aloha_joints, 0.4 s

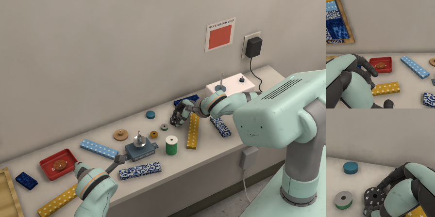R joints 39 63 -37 115 49 -76 129, 562 -251 12, 35 44 -83, 79 -61 0, 21, tips 13 16 105, 13 63 106, 5 36 62. L joints 44 49 -18 127 77 -100 112, 505 142 133, 13 -56 -82, -98 -22 0, 31, tips 13 -10 91, 13 -69 91, 5 -36 62. Torso joints 223. Camera -55 514 974, 49 -55 -68, -75 -66 0
[0.775, 0.852, -0.311, 2.214, 1.349, -1.754, 1.948, 0.38, 0.013, -0.010, 0.091, 0.013, -0.069, 0.091, 0.005, -0.036, 0.062, 0.682, 1.093, -0.647, 2.000, 0.850, -1.331, 2.253, 0.26, 0.013, 0.016, 0.105, 0.013, 0.063, 0.106, 0.005, 0.036, 0.062, 0.223]

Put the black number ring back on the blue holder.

[0.775, 0.852, -0.311, 2.214, 1.349, -1.753, 1.948, 0.38, 0.012, -0.010, 0.091, 0.013, -0.070, 0.091, 0.005, -0.037, 0.062, 0.682, 1.092, -0.648, 1.999, 0.850, -1.332, 2.253, 0.06, 0.013, 0.024, 0.103, 0.013, 0.052, 0.104, 0.005, 0.036, 0.060, 0.223]
